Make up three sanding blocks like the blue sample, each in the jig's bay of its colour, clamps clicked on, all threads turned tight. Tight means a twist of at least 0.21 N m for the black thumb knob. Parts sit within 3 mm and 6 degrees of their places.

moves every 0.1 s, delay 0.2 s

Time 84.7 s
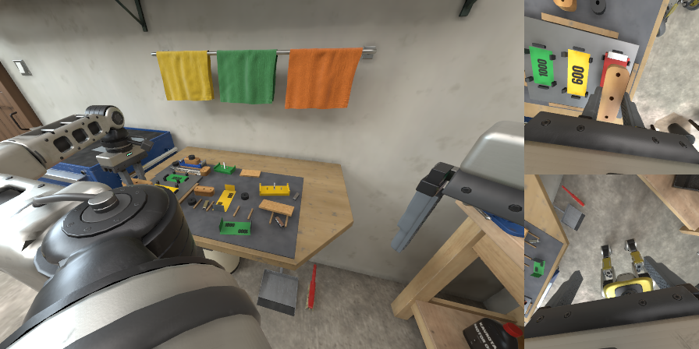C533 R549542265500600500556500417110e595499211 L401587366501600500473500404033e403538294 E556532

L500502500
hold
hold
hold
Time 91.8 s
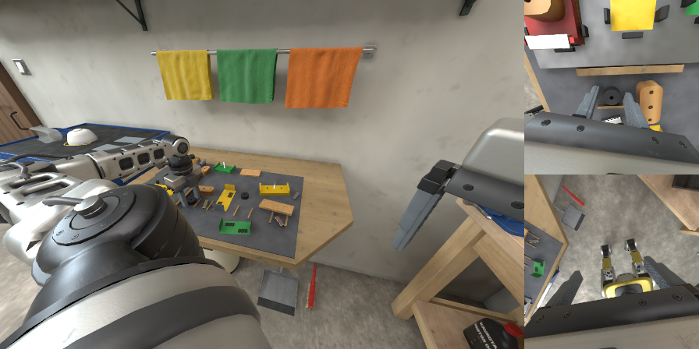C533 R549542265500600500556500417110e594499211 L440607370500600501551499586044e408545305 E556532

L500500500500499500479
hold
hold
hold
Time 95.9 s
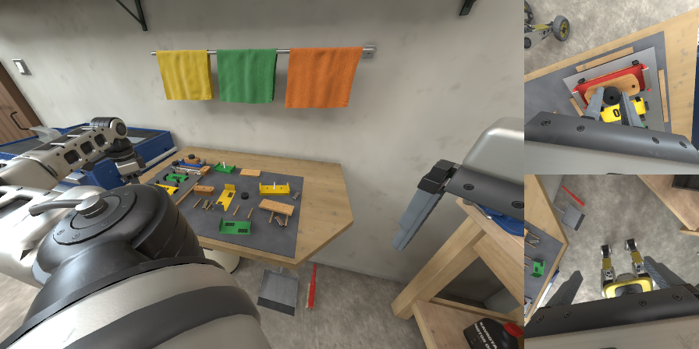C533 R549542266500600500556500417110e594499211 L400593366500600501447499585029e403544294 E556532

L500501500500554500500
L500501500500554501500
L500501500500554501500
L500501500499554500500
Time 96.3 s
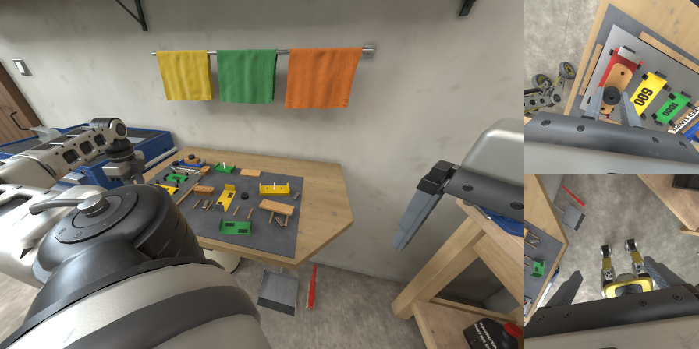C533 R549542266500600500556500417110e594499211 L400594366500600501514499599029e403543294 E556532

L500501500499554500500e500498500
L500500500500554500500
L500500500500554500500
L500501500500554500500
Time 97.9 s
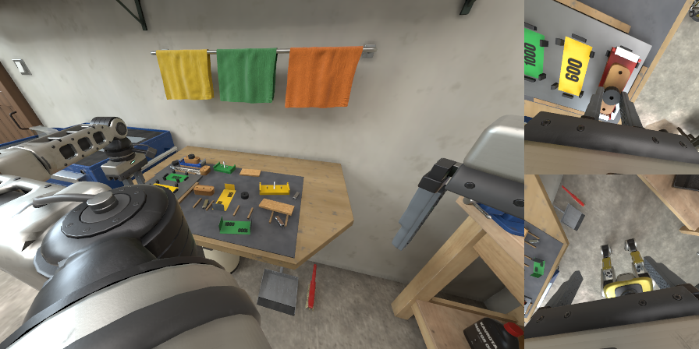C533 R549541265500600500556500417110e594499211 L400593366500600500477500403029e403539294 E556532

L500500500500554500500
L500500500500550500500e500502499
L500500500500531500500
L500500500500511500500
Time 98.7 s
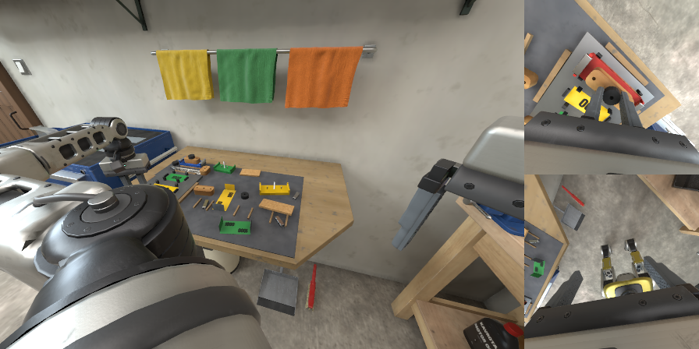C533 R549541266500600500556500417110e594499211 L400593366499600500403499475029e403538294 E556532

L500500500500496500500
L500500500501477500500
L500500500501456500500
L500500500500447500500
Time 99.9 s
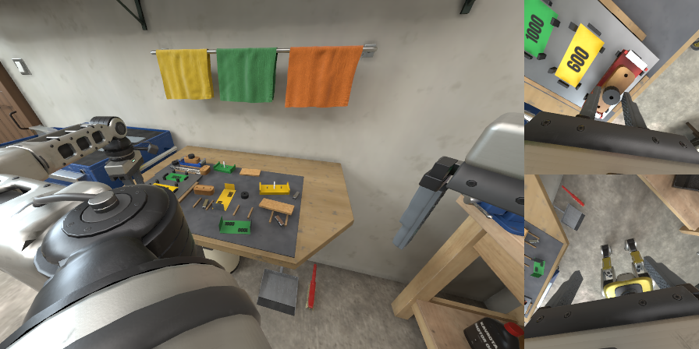C533 R549541266500600500556500417110e594498211 L400593366500600501526501403038e403538294 E556532

L500500500500444500500
L500501500500445499500
L500501500500445499500
L500499500500444500500
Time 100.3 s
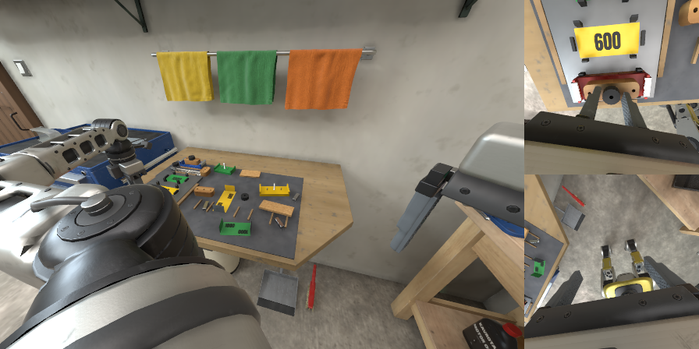C533 R549543266500600500556500417110e595499211 L400595366499600500589501455038e403542294 E556532

L500500500500444500500
L500500500500445500500
L500500500500445500500
L500500500500444500500e500505499
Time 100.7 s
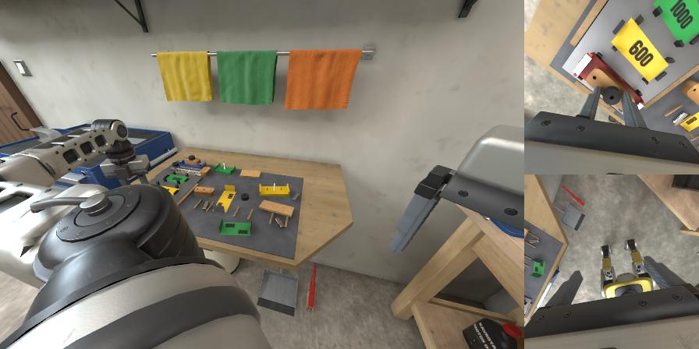C533 R549543266500600500556500417110e595499211 L400595366500600500593500536038e403542294 E556532

L500500500500444500500
L500500500500445500500
L500499500500445500500
L500500500500444500500e501507500
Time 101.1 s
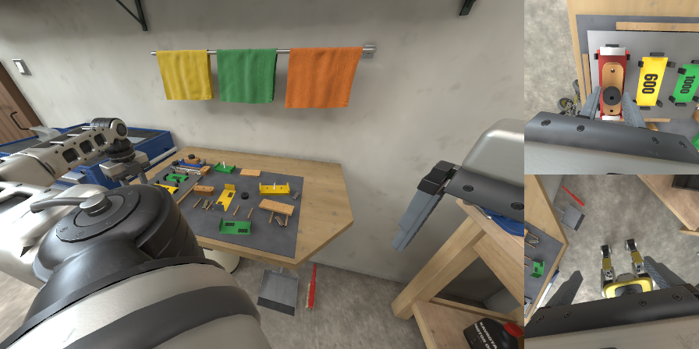C533 R549542265500600500556500417110e594499211 L400593366500600500536500593038e403542294 E556532

L500500500501444500500
L500500500501445500500
L500500500500448500500
L500500500500467500500
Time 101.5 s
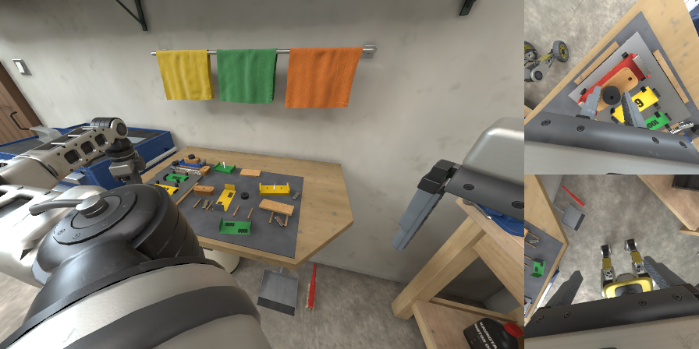C533 R549542265500600500556500417110e594499211 L400594366500600501455499590038e403545294 E556532

hold
hold
L501500500500500499500
hold
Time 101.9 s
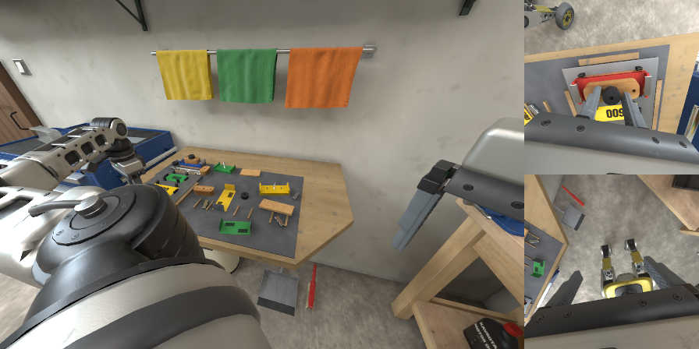C533 R549542265500600500556500417110e594499211 L400593366499600501418499557038e403545294 E556532

L500500500500500500485
hold
hold
hold
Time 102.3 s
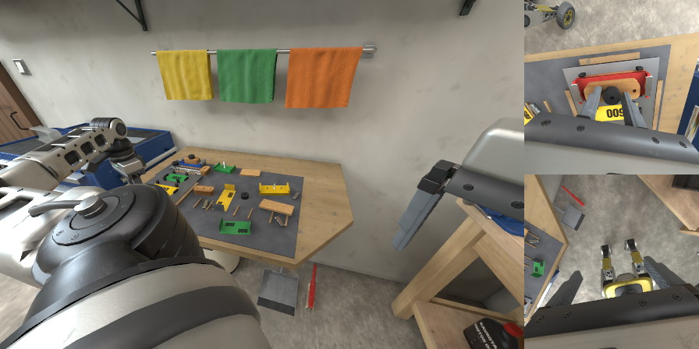C533 R549542265500600500556500417110e594499211 L400593366500600501418500557029e404545294 E556532

L500500500500504500493
L500500500500523500504
L500500500500544500500
L500500500500554501500
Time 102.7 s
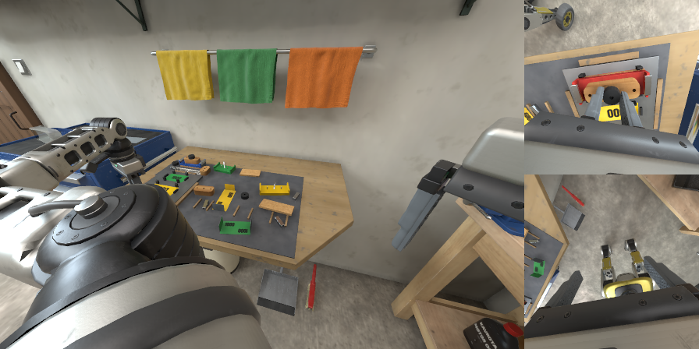C533 R549542265500600500556500417110e594499211 L400593366500600501422500562029e403545294 E556532

L500500500500555501500
L500500500500555500500e500499500
L500500500500553500500
L500500500500541500500
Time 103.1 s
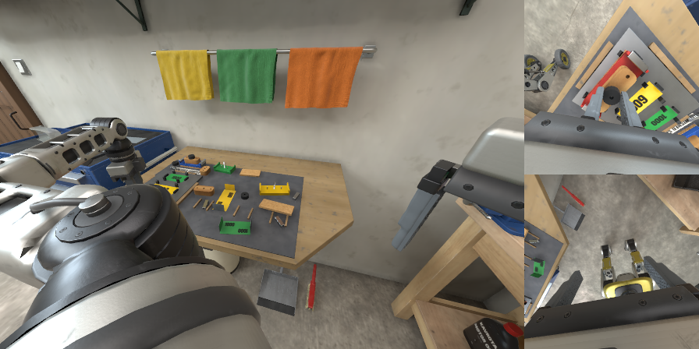C533 R549542265500600500556500417110e594499211 L400594366500600500500500600029e403543294 E556532

L500500500500527500500
L500500500500520500500
L500500500500518500500
L500500500500518500500
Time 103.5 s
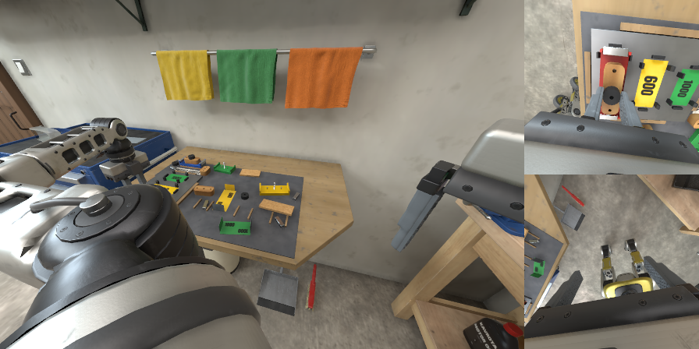C533 R549542265500600500556500417110e594499211 L400594366500600500546500589029e403542294 E556532

L500500500500521500500
L500500500500534500500
L500500500500547500500e500500500
L500500500500554500500
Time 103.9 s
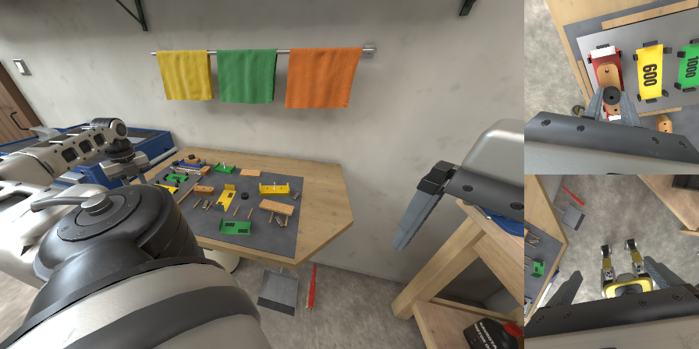C533 R549542265500600500556500417110e594499211 L400594366500600500569500572029e403542294 E556532

L500500500500555500500
L500500500500555500500
L500500500500556500500
L500500500500556500500e500499500
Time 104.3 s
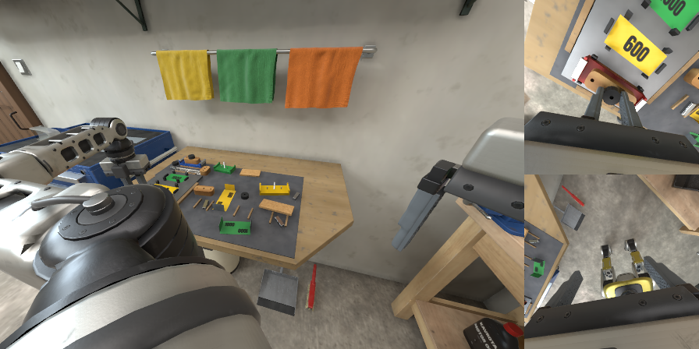C533 R549542265500600500556500417110e594499211 L400594366500600500600500491029e403540294 E556532

L500500500500553500500
L500500500500540500500
L500500500500527500500
L500500500500520500500
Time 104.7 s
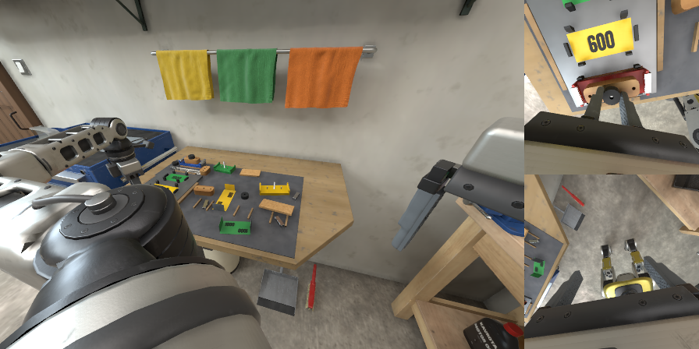C533 R549542265500600500556500417110e594499211 L400594366500600500567500426029e403540294 E556532

L500500500500518500500
L500500500500518500500
L500500500500518500500
L500500500500518500500
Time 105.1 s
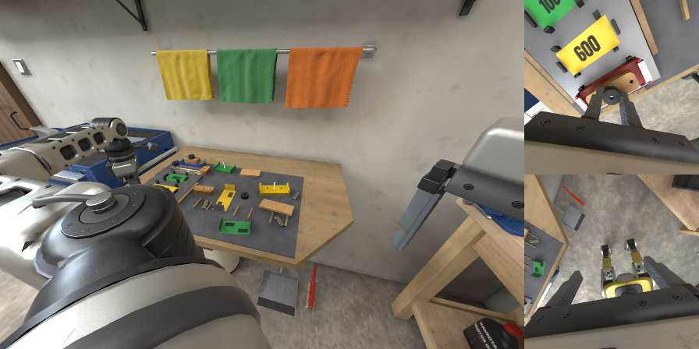C533 R549542266500600500556500417110e594499211 L400594366500600500543500410029e403539294 E556532

L500500500500519500500
L500500500500519500500
L500500500500518500500e500502499
L500500500500518500500
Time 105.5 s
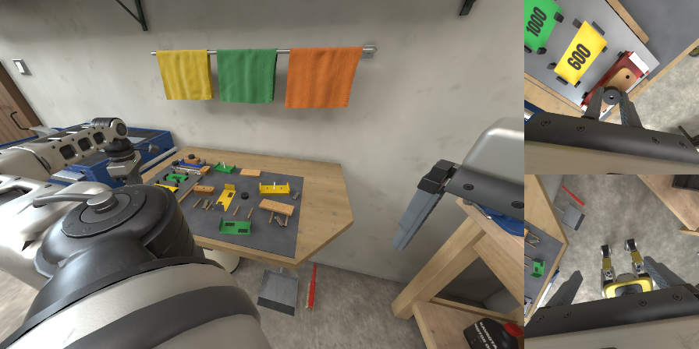C533 R549542265500600500556500417110e594499211 L400594366500600500520500402029e403539294 E556532

L500500500500521500500
L500500500500533500500
L500500500500545500500
L500499500500539500500
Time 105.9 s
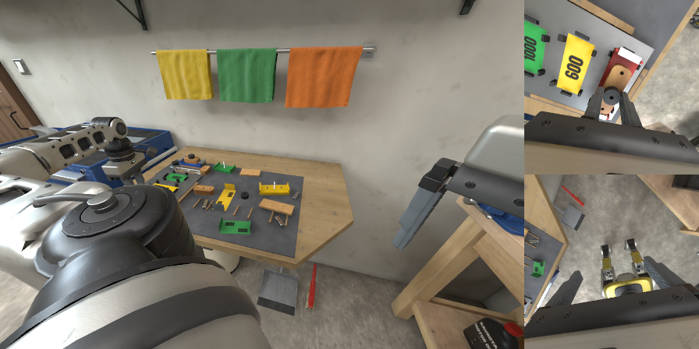C533 R549541265500600500556500417110e594499211 L400593366500600500480500402029e403538294 E556532

L500499500500526500500
L500500500500519500500
L500500500500518500500
L500499500500519500500
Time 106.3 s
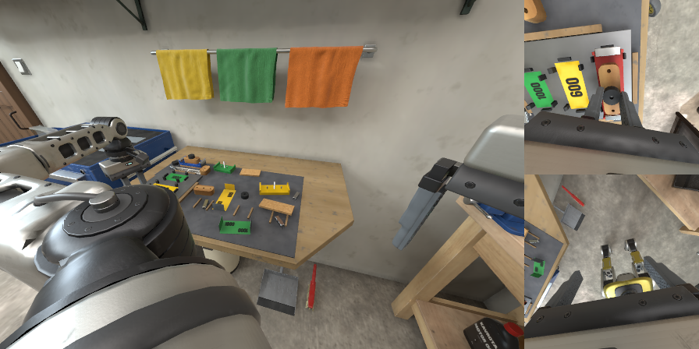C533 R549541265500600500556500417110e594499211 L400593366500600500441500419029e403538294 E556532

L500499500500521500500
L500500500500533500500e500502498
L500500500500544500500
L500499500500531500500
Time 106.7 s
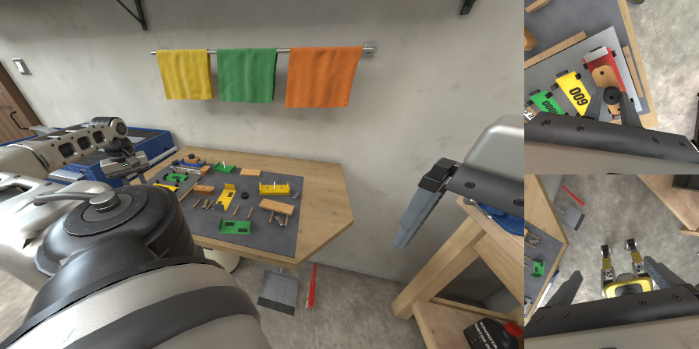C533 R549541265500600500556500417110e594499211 L400593366500600500414500449029e403538294 E556532

L500499500500511500500
hold
hold
hold
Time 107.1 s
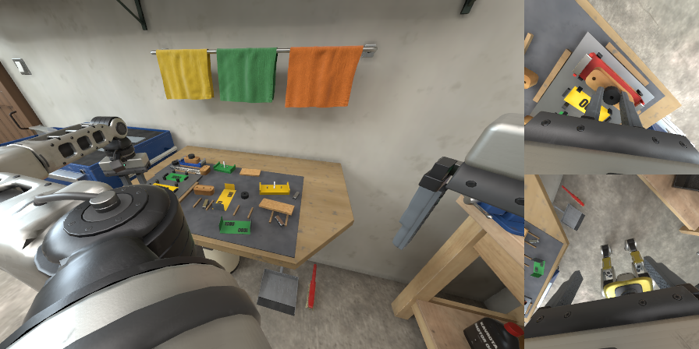C533 R549541265500600500556500417110e594499211 L400593366500600500403500475029e403537294 E556532

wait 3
L500499500500500500510
L500499500500501500509
hold
L500500500500500500500
L500500500500487500500
L500500500500465500500
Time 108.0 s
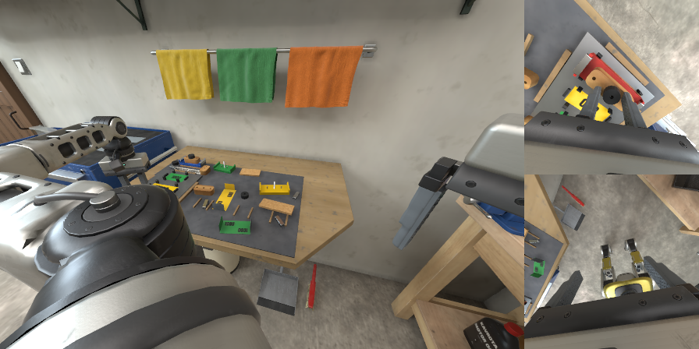C533 R549541266500600500556500417110e594499211 L400593366500600500403500475038e403537294 E556532

Re501500500 L500500500500450500500e500503499
L500500500500445500500
L500500500500444500500
L500500500500445500500
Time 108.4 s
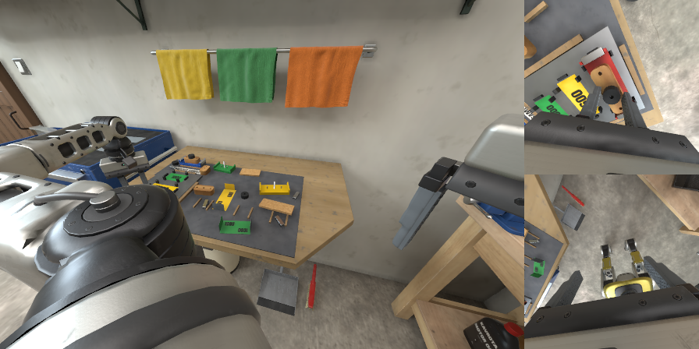C533 R549541266500600500556500417110e594499211 L400593366500600500423500436038e403538294 E556532

L500500500500445500500e500502499
L500500500500444500500
L500500500500444500500
L500500500500445500500e500502499
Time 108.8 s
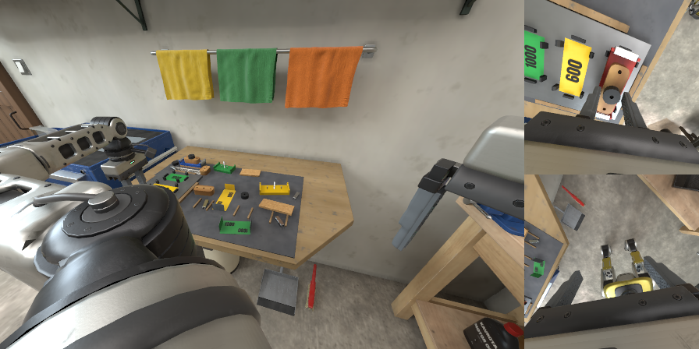C533 R549541265500600500556500417110e594499211 L400593366500600500495500400038e403538294 E556532

L500500500500445500500
L500500500500444500500
L500500500500444500500e501504500
L500500500500444500500
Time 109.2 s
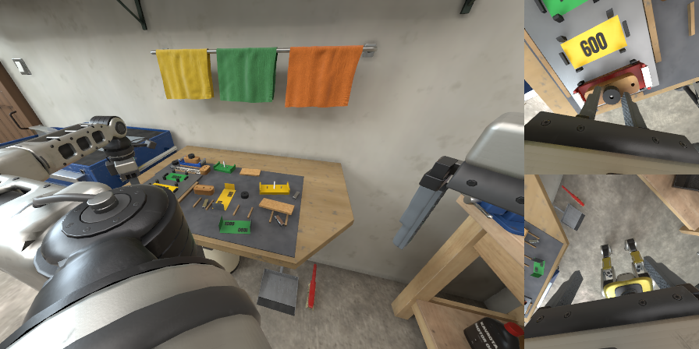C533 R549541266500600500556500417110e594499211 L400592366500600500578500437038e403538294 E556532

L500501500500444500500
L500501500500445500500
L500499500500445500500
L500500500500444499500
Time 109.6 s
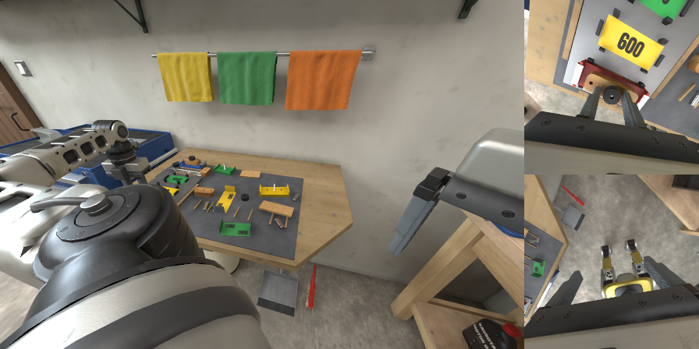C533 R549544266500600500556500417110e595500211 L400595366500600500600500506038e403542294 E556532

L500500500500444500500e500505499
L500500500500445500500
L500499500500445500500
L500499500500444500500
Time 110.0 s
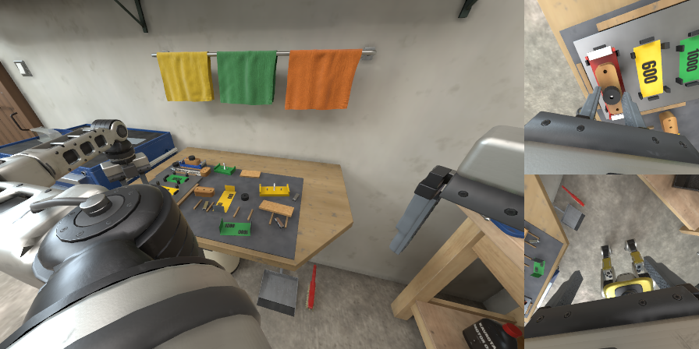C533 R549542266500600500556500417110e595499211 L400594366500600500563500578038e403542294 E556532

L500501500500444500500e501507500
L500501500501445500500
L500500500500445500500
L500500500500444500500
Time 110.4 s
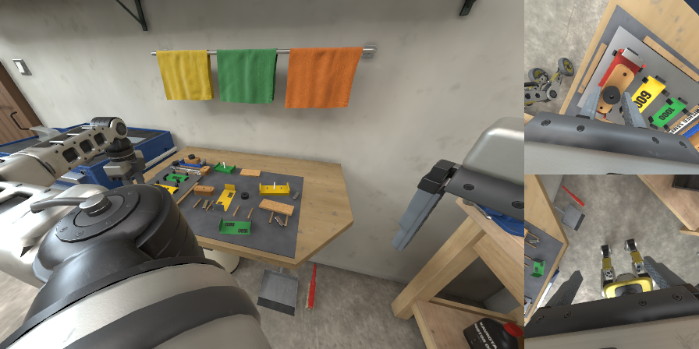C533 R549542265500600500556500417110e594499211 L400593366500600500485500599038e403543294 E556532

L500500500500457500500
L500500500500479500500
hold
hold
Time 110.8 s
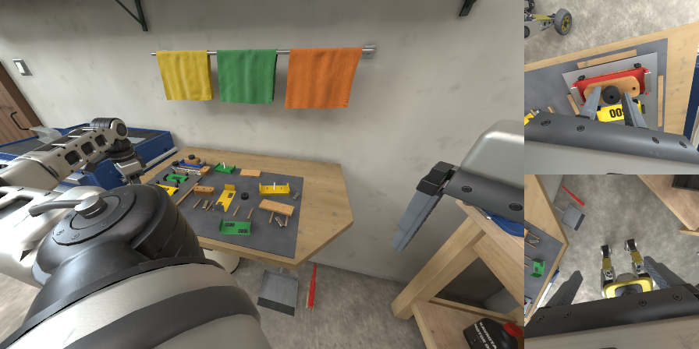C533 R549542265500600500556500417110e594499211 L400594366500600500421500561038e403545294 E556532

hold
hold
hold
L500501500
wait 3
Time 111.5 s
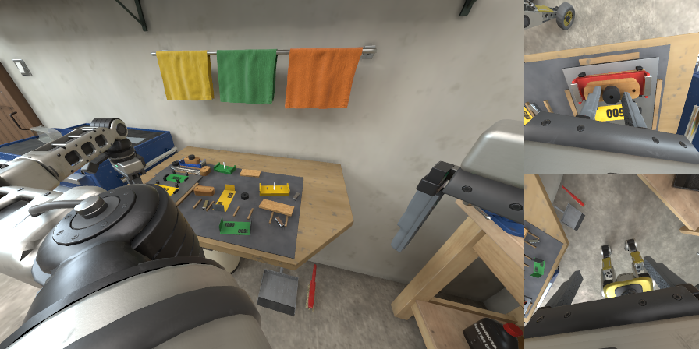C533 R549542265500600500556500417110e595499211 L400594366500600500418500557038e404545294 E556532

L500500500500500500485
hold
hold
hold
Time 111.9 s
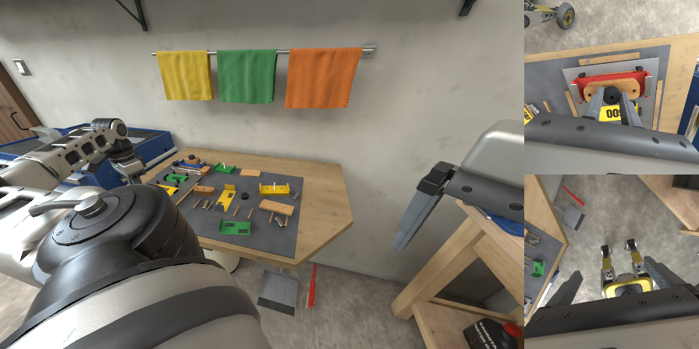C533 R549542265500600500556500417110e595499211 L400594366500600500418500557028e404545294 E556532

L500500500500512500494
L500500500500534500500
L500500500500550500500
L500500500500555500500
L500500500500556500500e500500501
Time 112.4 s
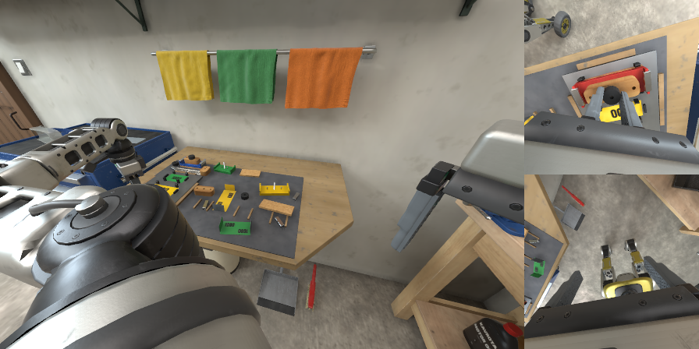C533 R549542266500600500556500417110e594499211 L400594366500600500441500581028e403544294 E556532

L500500500500556500500
L500500500500555500500
L500500500500555500500
L500500500500556500500
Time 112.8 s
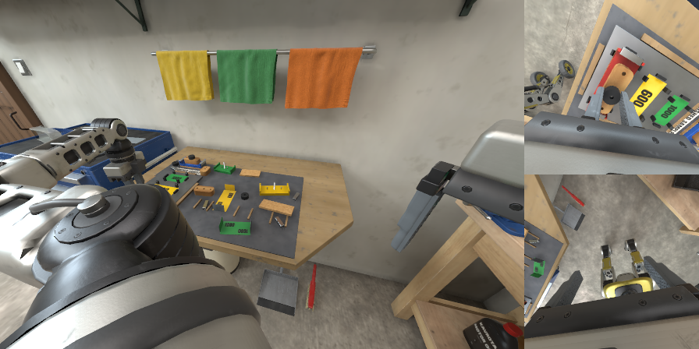C533 R549542265500600500556500417110e595499211 L400594366500600500510500599028e403543294 E556532

L500500500500556500500
L500500500500556500500e500500501
L500499500500556500500
L500499500500555500500
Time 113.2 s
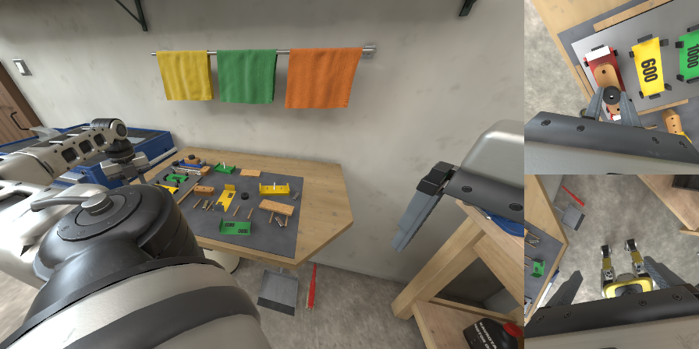C533 R549542265500600500556500417110e594499211 L400594366500600500580500559028e403541294 E556532

L500500500500555500500
L500500500500556500500
L500499500500556500500
L500499500500556500500e500500500
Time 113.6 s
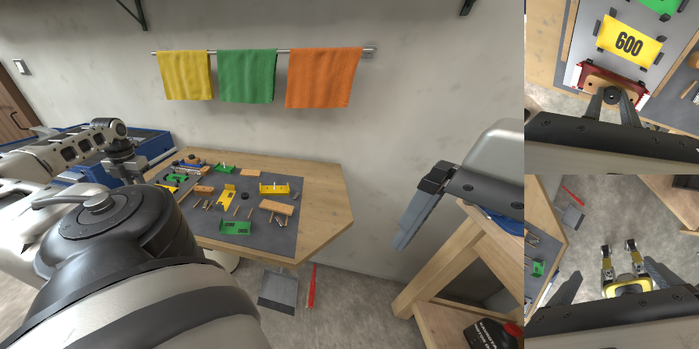C533 R549542265500600500556500417110e594499211 L400594366500600500598500481028e403540294 E556532

L500499500500556500500
L500499500500555500500
L500499500501555500500
L500500500501556500500
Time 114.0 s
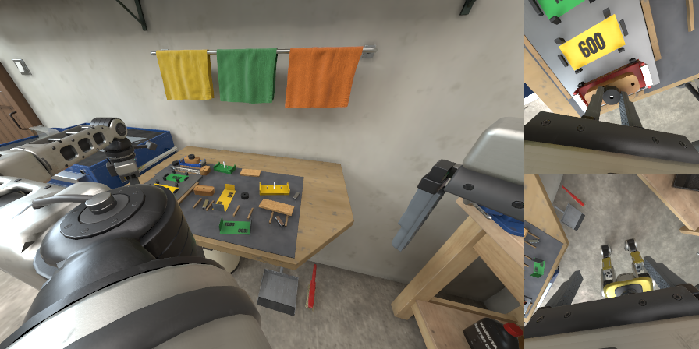C533 R549542265500600500556500417110e594499211 L400593366500600500542500409028e403539294 E556532

L500500500500556500500
L501499500500556501500e500500500
L501499500500556500500
L500499500500555500500
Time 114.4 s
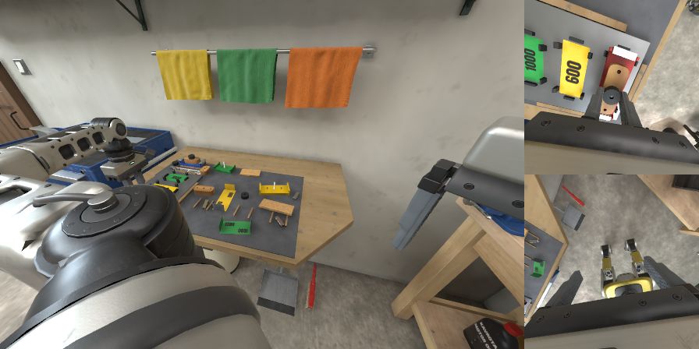C533 R549542265500600500556500417110e594499211 L400594366500600500461500408028e403538294 E556532

L499500500500555500500
L500500500500543500500
L500499500500521500500
hold
